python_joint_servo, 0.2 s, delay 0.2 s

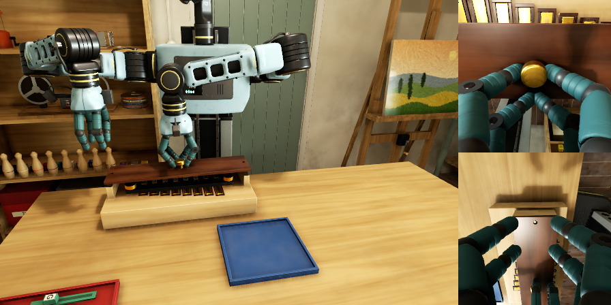R joints 103 62 -89 112 100 -99 -138, 434 -254 192, 0 0 -100, -99 -15 0, 33, tips 19 -25 131, 19 25 131, -19 25 131, -19 -24 131. L joints 104 5 -101 94 -76 80 5, 385 -63 115, -1 2 -100, 14 -99 -2, 18, tips 19 17 130, 19 -18 130, -19 -5 130, -19 5 130. Torso joints 637. Base. Camera 1083 46 442, -92 4 -40, 4 100 1
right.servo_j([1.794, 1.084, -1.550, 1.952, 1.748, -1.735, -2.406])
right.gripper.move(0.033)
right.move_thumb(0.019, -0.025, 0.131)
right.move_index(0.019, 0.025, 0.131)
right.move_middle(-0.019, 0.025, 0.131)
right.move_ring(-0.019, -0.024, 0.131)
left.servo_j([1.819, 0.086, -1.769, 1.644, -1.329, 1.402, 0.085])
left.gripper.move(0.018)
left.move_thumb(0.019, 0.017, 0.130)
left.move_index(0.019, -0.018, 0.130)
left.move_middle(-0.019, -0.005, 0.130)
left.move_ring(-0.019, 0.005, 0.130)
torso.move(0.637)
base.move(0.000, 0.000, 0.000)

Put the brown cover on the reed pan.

right.move_thumb(0.018, -0.025, 0.131)
right.move_middle(-0.019, 0.024, 0.131)
right.move_ring(-0.019, -0.024, 0.130)
left.servo_j([1.805, 0.083, -1.784, 1.646, -1.347, 1.384, 0.090])
left.gripper.move(0.003)
left.move_thumb(0.019, 0.001, 0.123)
left.move_index(0.019, 0.006, 0.119)
left.move_middle(-0.019, 0.016, 0.116)
left.move_ring(-0.019, -0.016, 0.116)
